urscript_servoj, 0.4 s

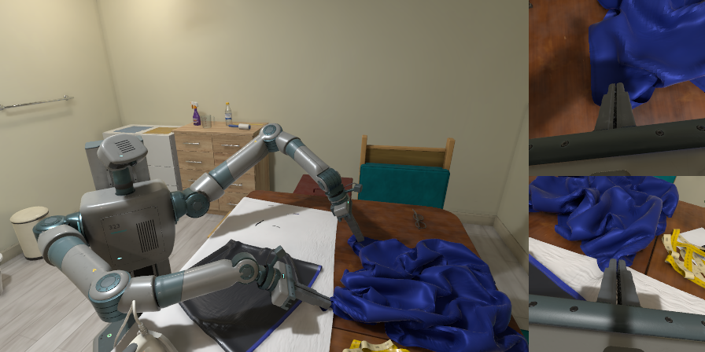R joints 87 -18 -83 60 -117 39 24, 667 451 789, 38 77 -51, 90 -45 0, 3. L joints 8 122 -27 100 96 -50 -127, 477 761 797, 33 35 -88, 72 -69 0, 2. Torso joints 397. Camera 1193 14 1446, -83 41 -36, 46 89 -4
servoj([1.5169, -0.3222, -1.4454, 1.0553, -2.0480, 0.6755, 0.4212]) # right
rq_move(248) # right
servoj([0.1342, 2.1265, -0.4628, 1.7441, 1.6674, -0.8723, -2.2103]) # left
rq_move(252) # left
set_torso([0.397])

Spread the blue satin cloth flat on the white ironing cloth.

servoj([1.4986, -0.3187, -1.4515, 1.0608, -2.0777, 0.6478, 0.4288]) # right
rq_move(216) # right
servoj([0.1782, 2.1593, -0.5283, 1.8314, 1.5229, -0.7852, -2.0667]) # left
rq_move(255) # left
